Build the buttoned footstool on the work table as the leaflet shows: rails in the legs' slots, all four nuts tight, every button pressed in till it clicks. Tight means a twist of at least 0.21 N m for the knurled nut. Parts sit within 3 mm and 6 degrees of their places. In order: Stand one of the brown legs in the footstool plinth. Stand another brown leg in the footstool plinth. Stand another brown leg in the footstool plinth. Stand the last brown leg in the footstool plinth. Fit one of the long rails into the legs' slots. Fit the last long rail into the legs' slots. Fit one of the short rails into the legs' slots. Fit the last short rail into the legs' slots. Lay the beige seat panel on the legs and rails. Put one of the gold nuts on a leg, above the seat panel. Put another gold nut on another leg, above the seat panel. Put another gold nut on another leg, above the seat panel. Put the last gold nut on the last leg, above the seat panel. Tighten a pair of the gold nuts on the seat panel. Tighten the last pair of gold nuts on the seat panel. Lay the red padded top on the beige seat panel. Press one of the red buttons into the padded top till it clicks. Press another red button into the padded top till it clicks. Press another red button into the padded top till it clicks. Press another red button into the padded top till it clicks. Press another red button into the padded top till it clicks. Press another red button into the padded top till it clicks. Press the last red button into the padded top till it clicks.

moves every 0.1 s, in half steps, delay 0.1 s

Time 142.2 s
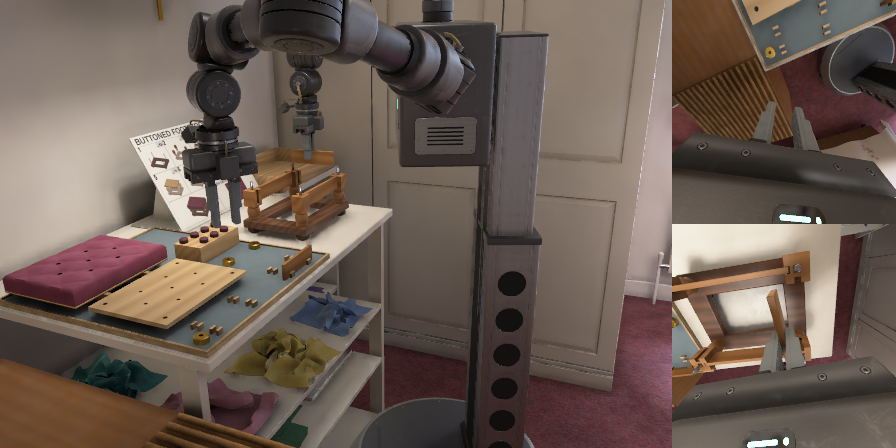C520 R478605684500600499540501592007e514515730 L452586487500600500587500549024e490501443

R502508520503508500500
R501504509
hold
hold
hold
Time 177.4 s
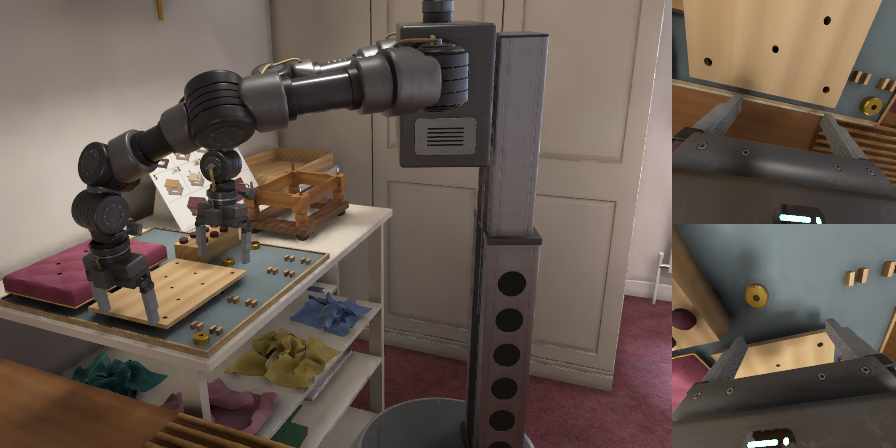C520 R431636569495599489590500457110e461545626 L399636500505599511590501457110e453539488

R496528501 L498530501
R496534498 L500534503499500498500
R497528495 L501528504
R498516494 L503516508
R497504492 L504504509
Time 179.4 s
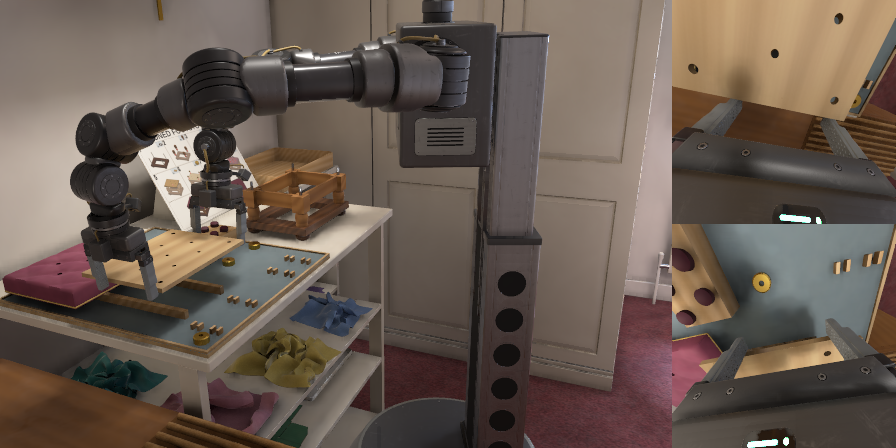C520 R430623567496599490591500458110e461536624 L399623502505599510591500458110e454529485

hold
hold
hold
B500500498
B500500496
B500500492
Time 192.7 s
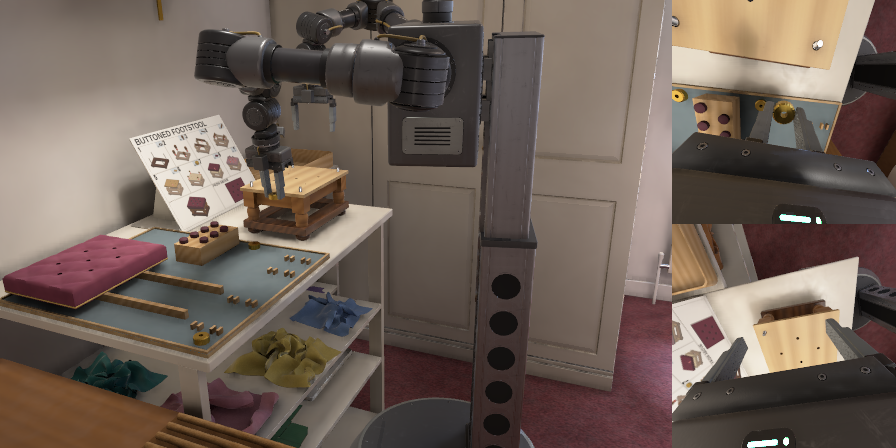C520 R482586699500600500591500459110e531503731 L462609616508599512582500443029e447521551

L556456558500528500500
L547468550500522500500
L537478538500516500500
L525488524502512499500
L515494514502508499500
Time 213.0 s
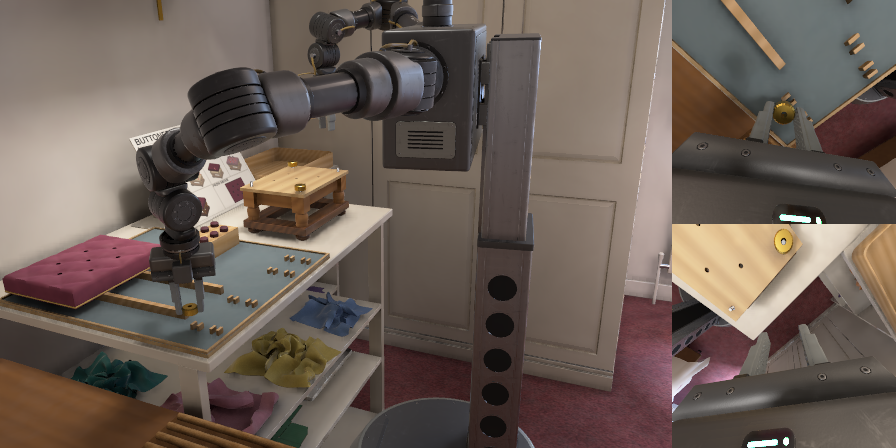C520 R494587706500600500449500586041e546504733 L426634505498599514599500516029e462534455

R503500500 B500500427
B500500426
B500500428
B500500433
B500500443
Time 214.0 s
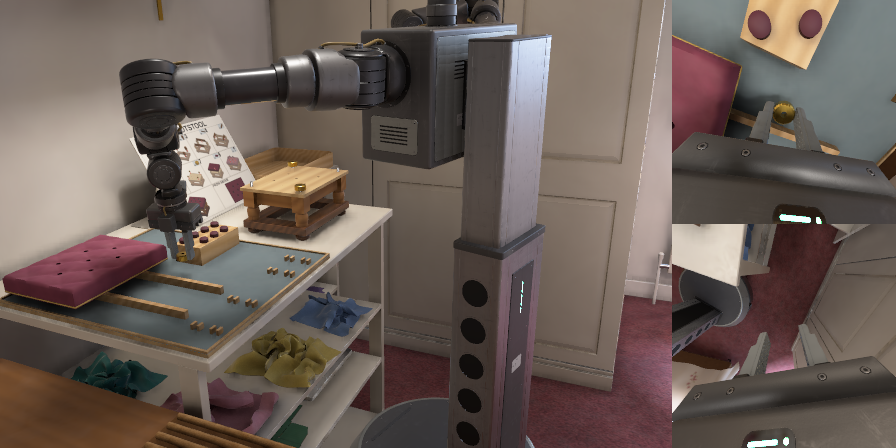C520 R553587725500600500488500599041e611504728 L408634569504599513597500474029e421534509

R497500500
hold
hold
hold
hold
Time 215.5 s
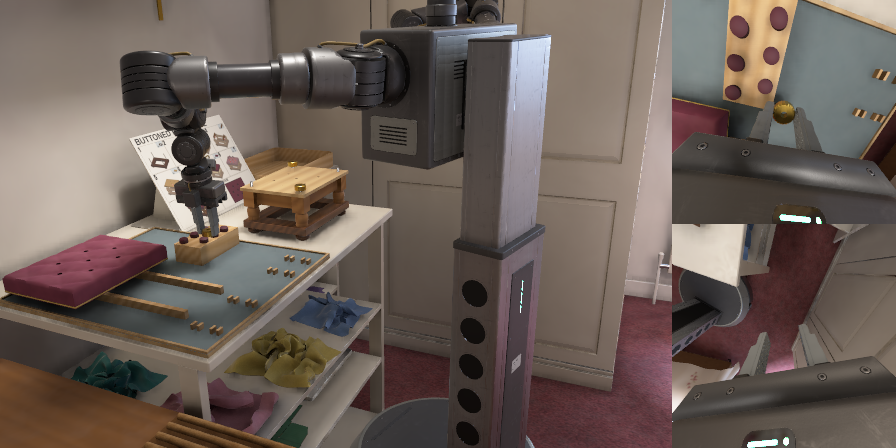C520 R552587725500600500488500599041e610504728 L423624586506599512591500458029e417530522

L570466582500524500500
L570466582500524500500
L569466581500524500500
L568466582500522500500
L569466584500522500500e520472608
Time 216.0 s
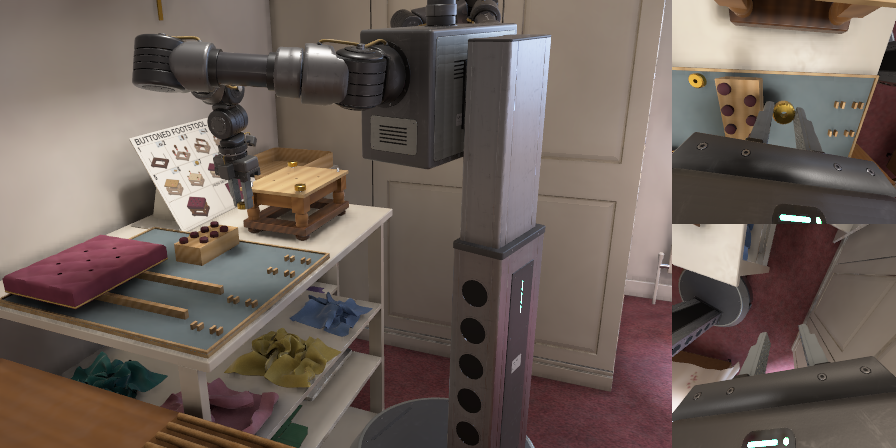C520 R552587725500600500488500599041e610504728 L443614610508599510578500438029e416522554

L569468584499524498500e526468606
L570468585500524500500
L570472582500524500500
L572476584502524499500
L570480585502524499500
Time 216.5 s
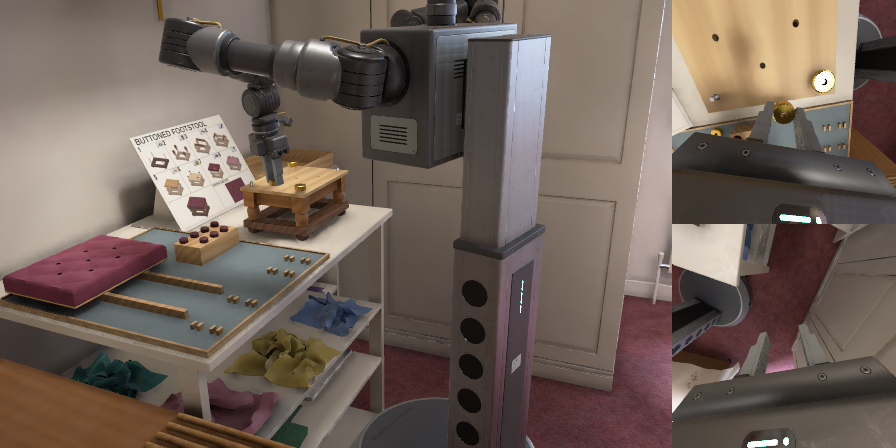C520 R552587725500600500488500599041e610504728 L462606632510599507563499422029e425516581

L571482587502524499500e556486593
L573484586502524499500e563484590
L573486586502524499500
L573486586502524499500
L570486585502524499500
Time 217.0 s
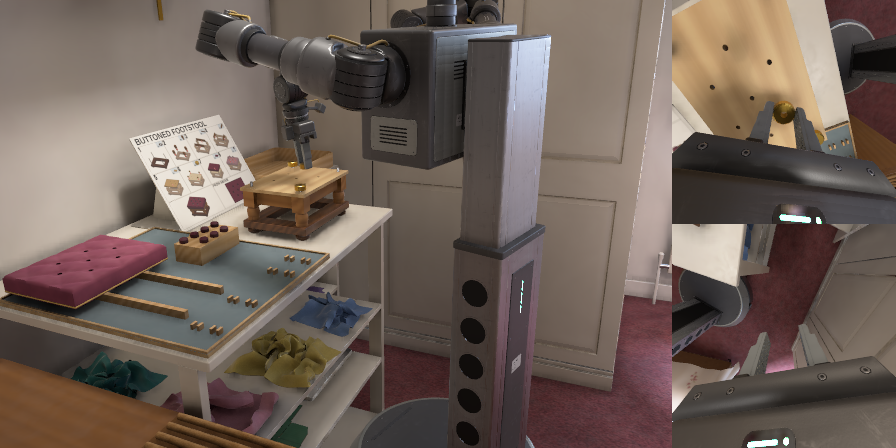C520 R552587725500600500488500599041e610504728 L479602653512599505546499411029e438514601

L566492580503522500500
L563496575503520500500
L551500562502518499500
L539502548502514499500
L526504530502508499500
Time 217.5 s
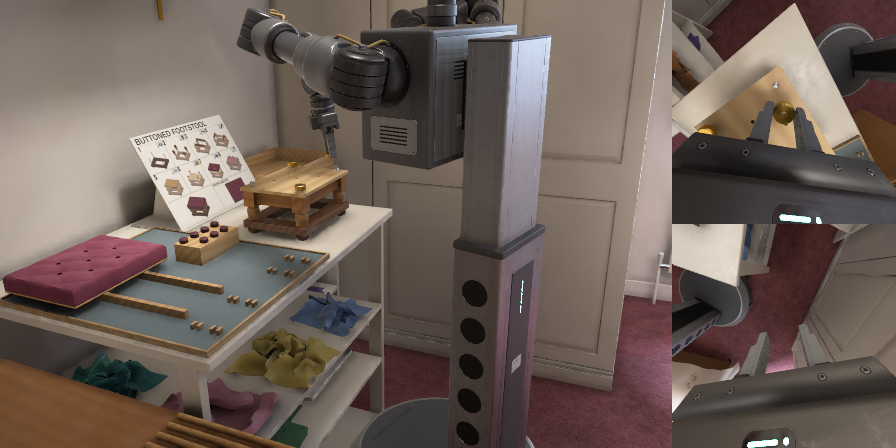C520 R552587725500600500488500599041e610504728 L497601675514599503526500404029e461514620

L515504518500504500500e525498514
L506504508e516496508
hold
hold
hold
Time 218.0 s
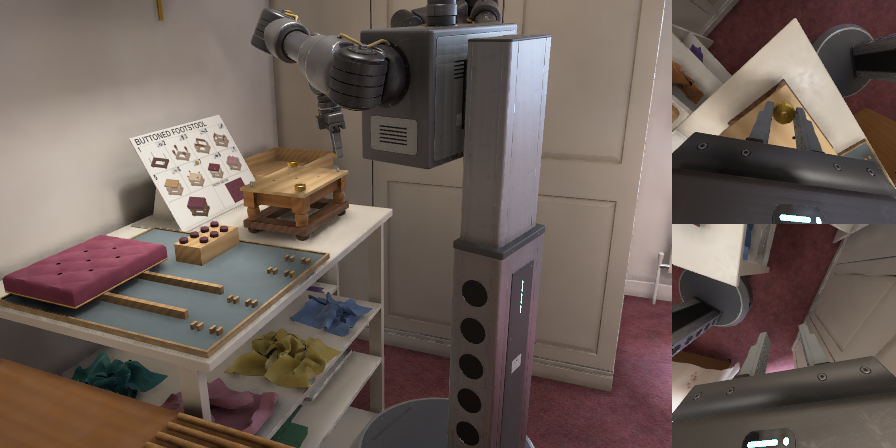C520 R552587725500600500488500599041e610504728 L500602678514599503524500403029e465514623

hold
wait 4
L499512498
L499524498500502500500
L500530497
L500526497
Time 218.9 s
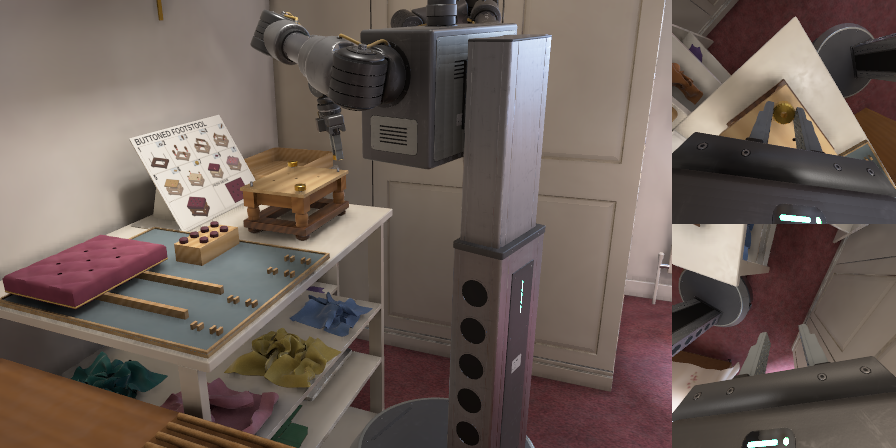C520 R552587725500600500488500599041e611504728 L500605678514599503523500403029e464517623

L499520498503500500500
L500516500
L500516500
L500512500
hold
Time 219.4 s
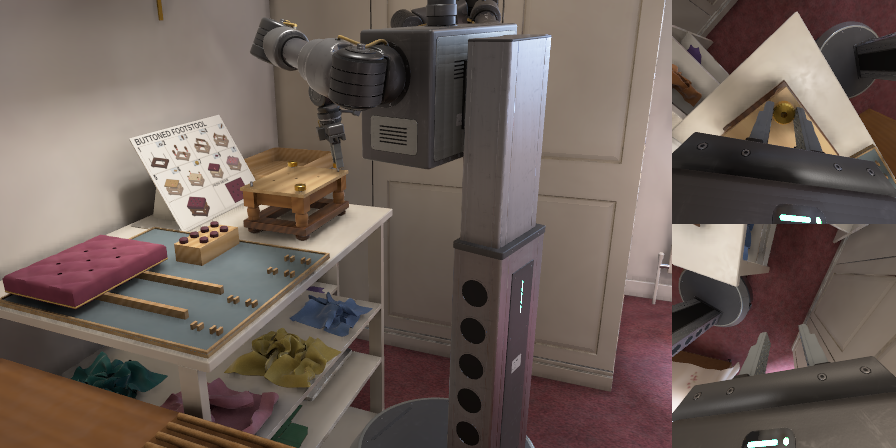C520 R552587725500600500488500599041e610504728 L499610678514599504523501403029e464520623

hold
hold
L502504499
L502508499
hold
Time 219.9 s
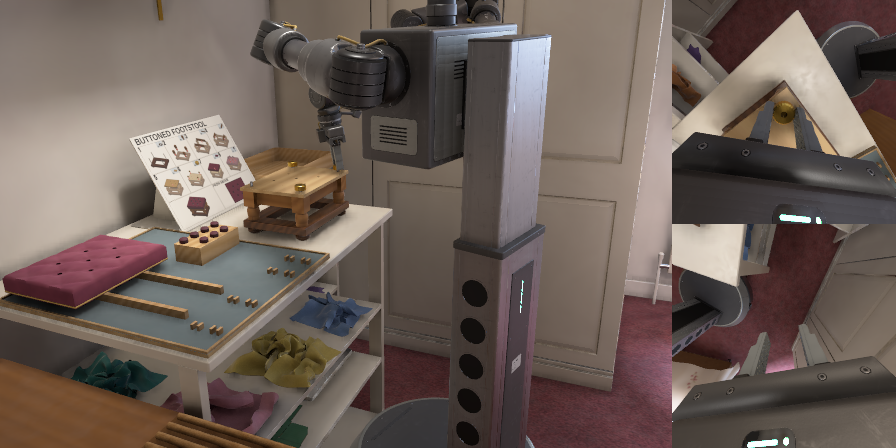C520 R552587725500600500488500599041e610504728 L499611678514599504523501403029e464521623

L500504500
hold
L500504500500500500515
L500502500500500500512
hold
hold
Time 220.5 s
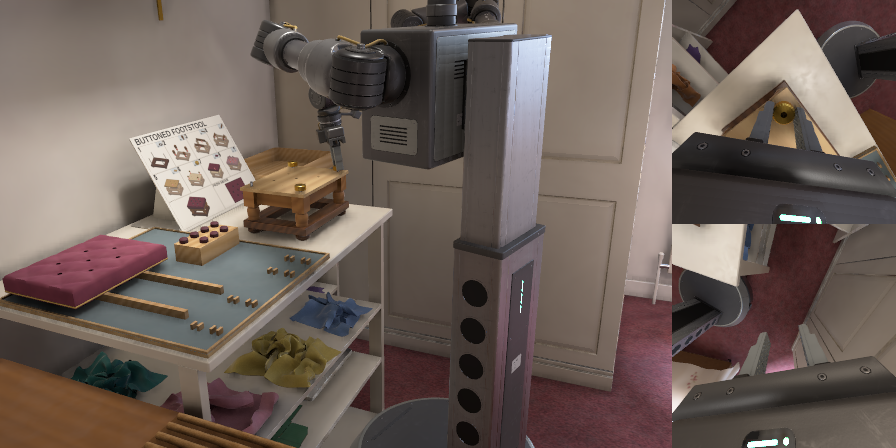C520 R552587725500600500488500599041e610504728 L499612678514599504523501403040e464521624

hold
hold
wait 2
L495490496500498500504
L488482494
L474476487498494501500
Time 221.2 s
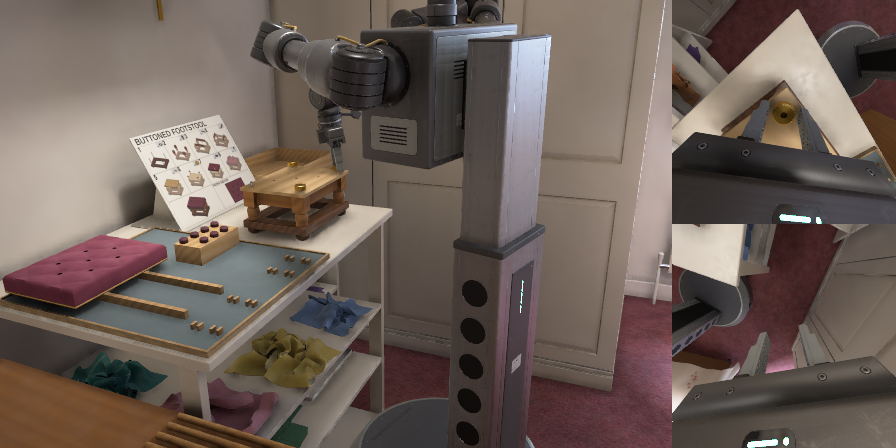C520 R552587725500600500488500599041e611504728 L499611678514599504524501403043e462520623

L458474478498488501500
L436476469497484502500
L419482462497480502500
L407492455497476502500e441486451
L401500450497474502500
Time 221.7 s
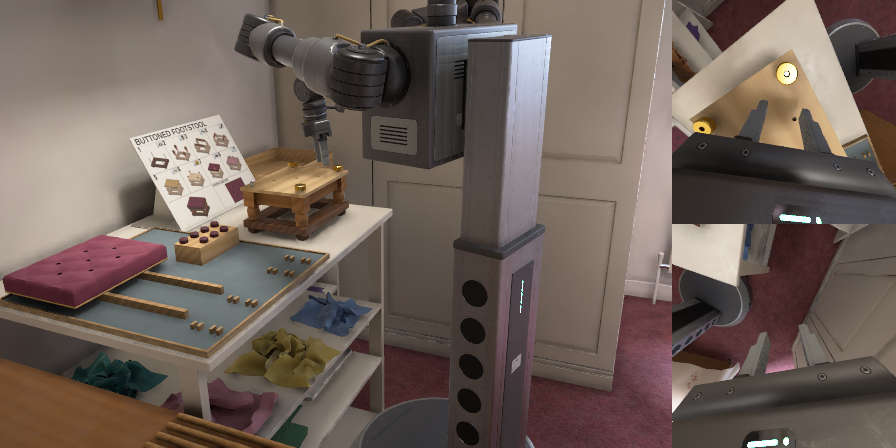C520 R552587725500600500488500599041e611504728 L484605671512599504536499407045e450516613

L398502449495474503500
L397502448495474503500
L395504449496474505500
L397504451496474505500
L399504451497474502500e460498447
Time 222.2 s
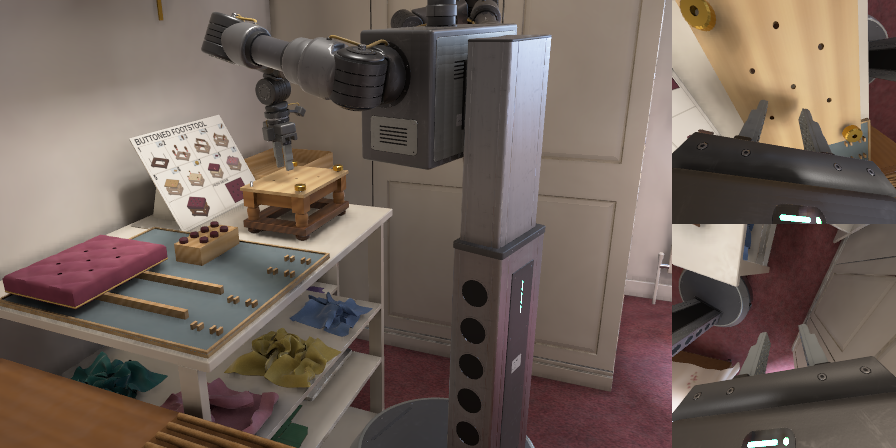C520 R552587725500600500488500599041e611504728 L456606657508600503558498418045e435516598

L398506449497474502500e464500449
L401514450496474505500e467506450
L404524450496474505500e472514456
L406534454498476504500
L410544456498476504500
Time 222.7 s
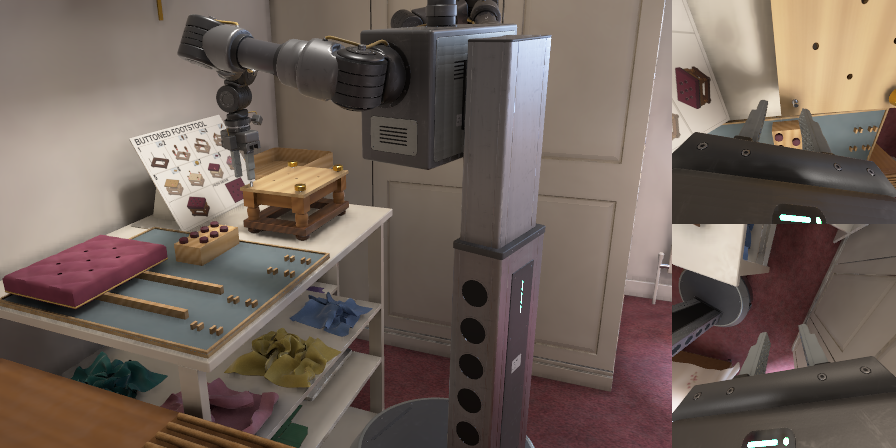C520 R552587725500600500488500599041e611504728 L430610644504600501576498435045e427518585

L417558458498478504500
L421566460498480504500
L427568466500482503500
L433568467500482503500
L444562473501486504500
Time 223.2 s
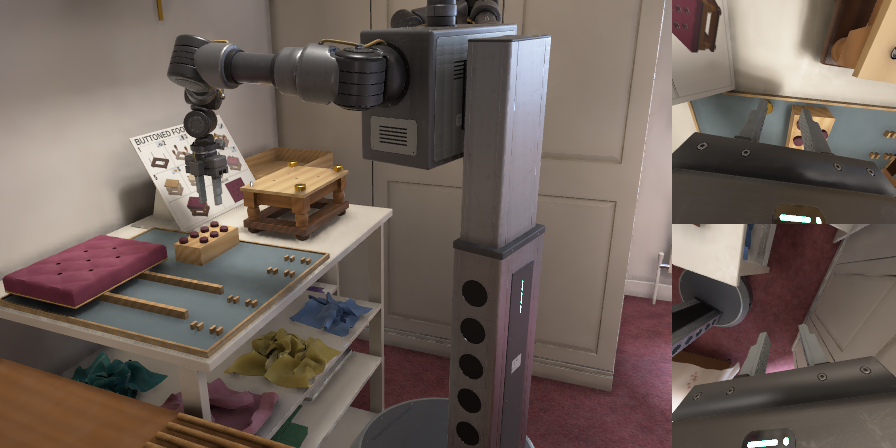C520 R552587725500600500488500599041e611504728 L409626634502600500587498450045e423531580

L459550480501490504500
L475534488500492503500
L485522493
hold
L499504498
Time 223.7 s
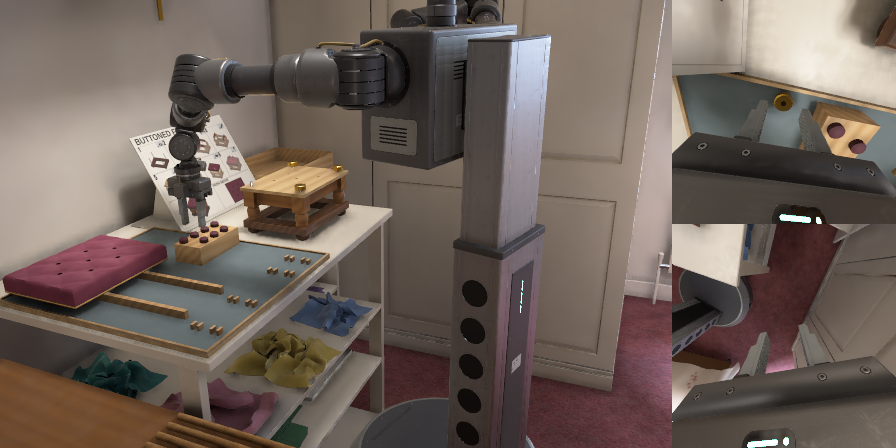C520 R552587725500600500488500599041e611504728 L401636630500600500590500457045e423537580

hold
hold
hold
L501514502
L501530502
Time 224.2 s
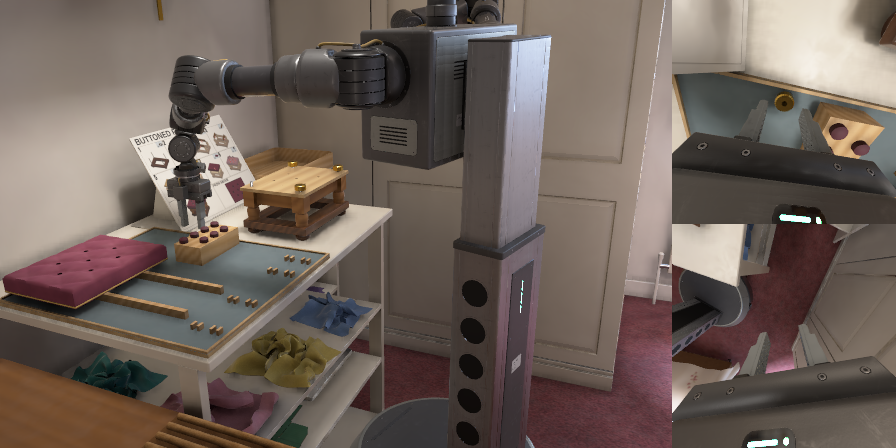C520 R552587725500600500488500599041e610504728 L400637630500600500590500457045e423538580

L503536500
L500532500
L500520500
L500510500500500500476
hold
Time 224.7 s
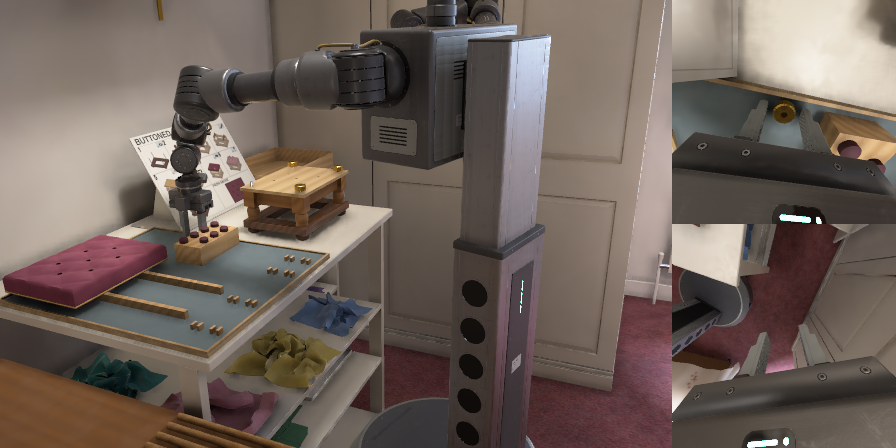C520 R552587725500600500488500599041e611504728 L401644630500600500590500457045e424543582

L502502499
hold
hold
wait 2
L500486500500500500490
L500470500
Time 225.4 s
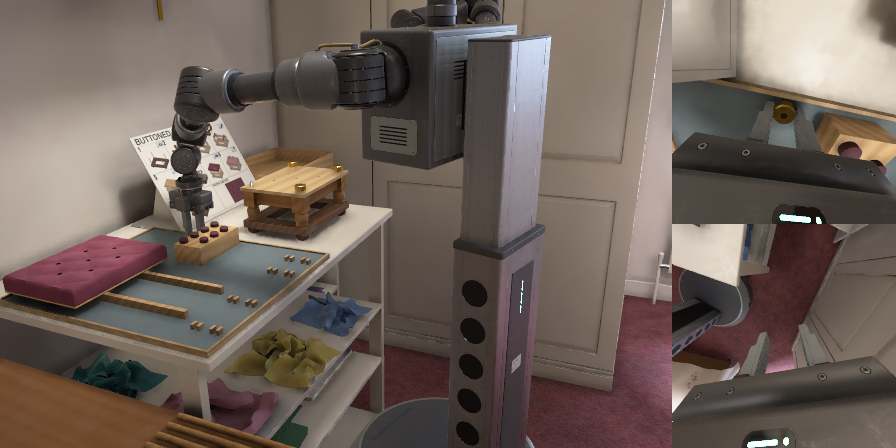C520 R552587725500600500488500599041e611504728 L401644630500600500590500457029e424543582

L498462501
L499466498
L500478500
hold
hold
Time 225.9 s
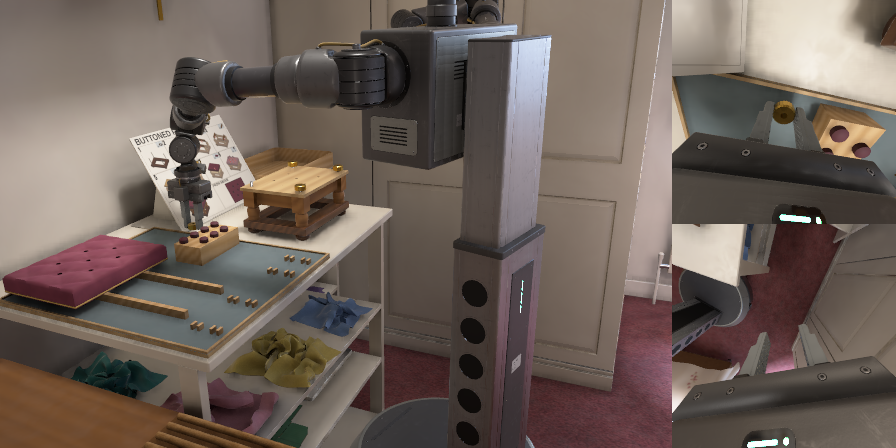C520 R552587725500600500488500599041e610504728 L401637630500600500590500457029e423538580

hold
L506492501500502500500
L515482504500504500500
L526468509500510500500
L538458515500514500500
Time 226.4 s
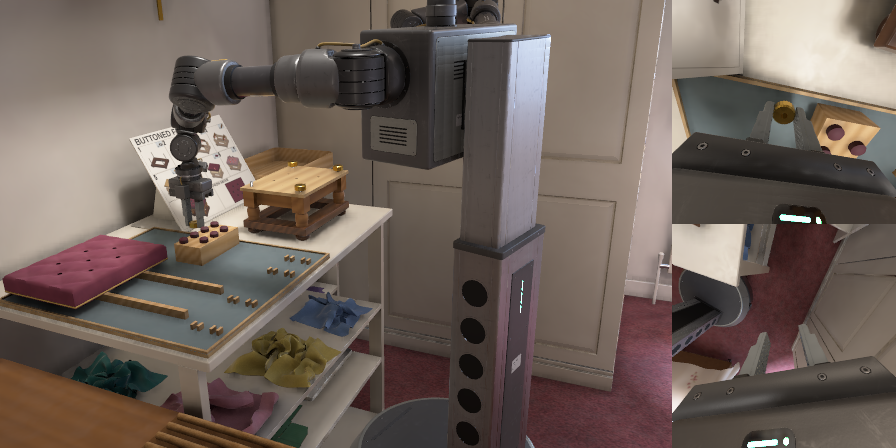C520 R552587725500600500488500599041e610504728 L403635631500600500589500455029e423536580

L549444521500518500500
L559434525500522500500e502446506
L564428525500524500500e507440510
L567428526499526498500
L573432527499528498500
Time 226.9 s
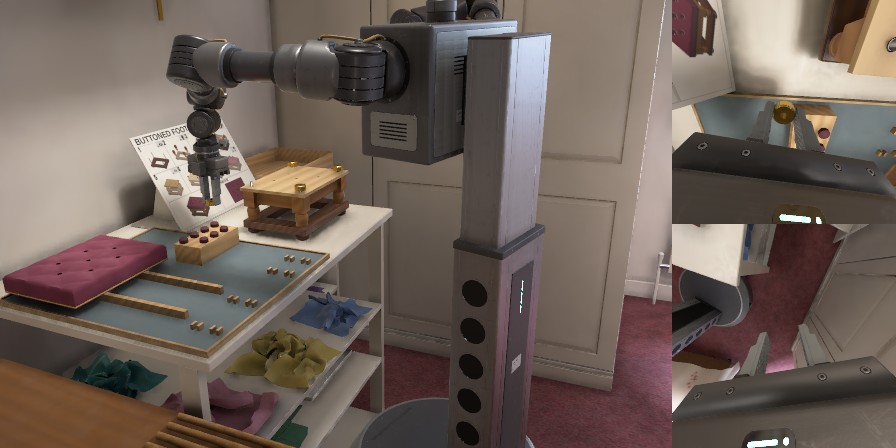C520 R552587725500600500488500599041e610502728 L415620636499600500581501441029e424525581

L572432530500528500500
L572444530500528500500
L566454527499526498500
L558468523499522498500
L544480518499518498500
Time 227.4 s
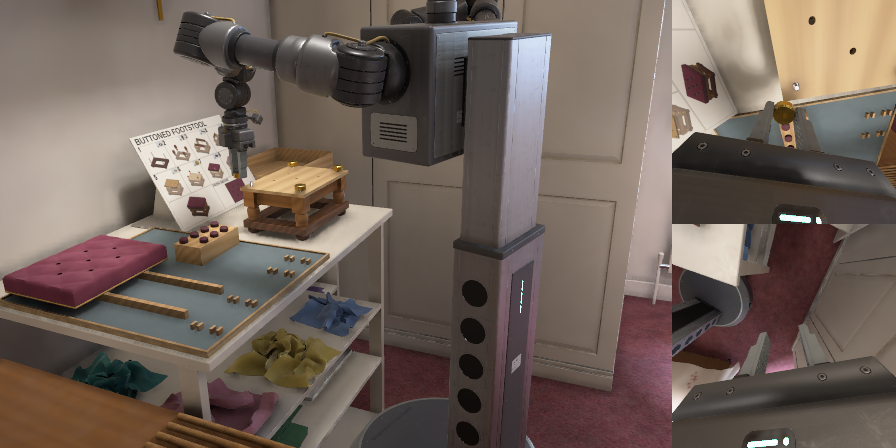C520 R552587725500600500488500599041e610503728 L435604644500600500561500421029e429513588

L531490513500512500500
L519494509502506499500
L510498503
hold
hold
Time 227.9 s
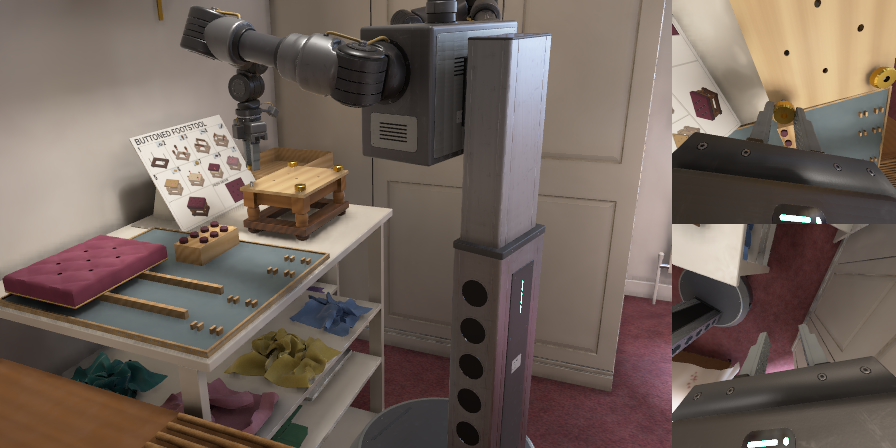C520 R552587725500600500488500599041e610503728 L441602646500600500555500417029e430512590

hold
L500500500
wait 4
L495512496
L491524494498502501500
L491530494e498512501
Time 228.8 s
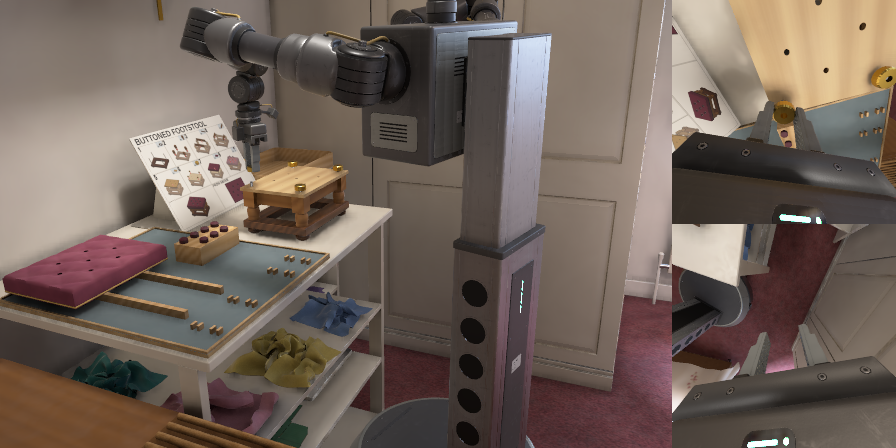C520 R552587725500600500488500599041e610503728 L441604646500600500555500417029e430513590

L495528496
L498522497
L499516498
L499512498
L500512500
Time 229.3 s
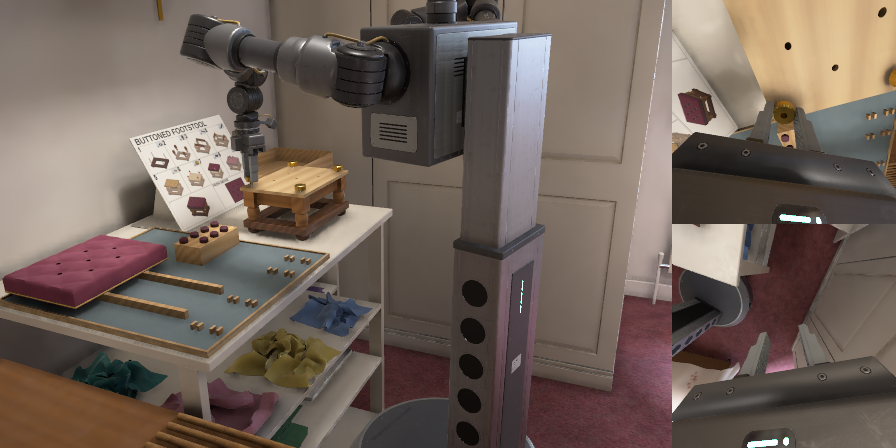C520 R552587725500600500488500599041e610503728 L439610645500600499555500416029e430516590

L500508500
hold
hold
L502504499
L502508499
hold
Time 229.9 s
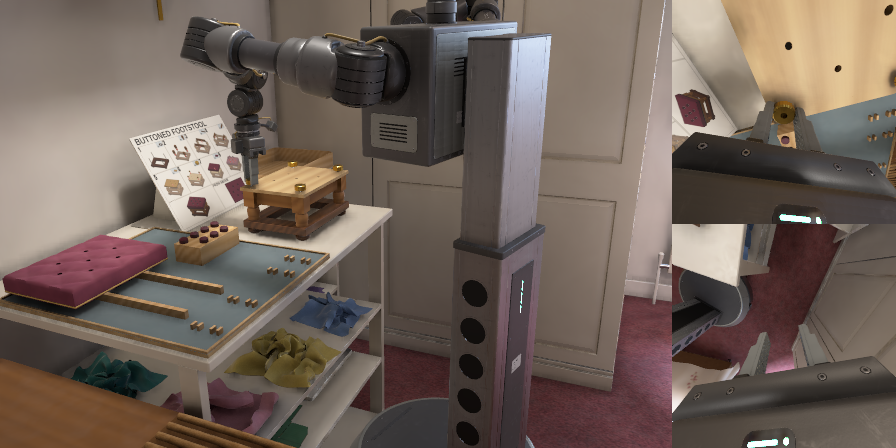C520 R552587725500600500488500599041e610503728 L440612645500600499555500416029e430518590

hold
hold
L500504500500500500514
L500502500500500500513
hold
hold
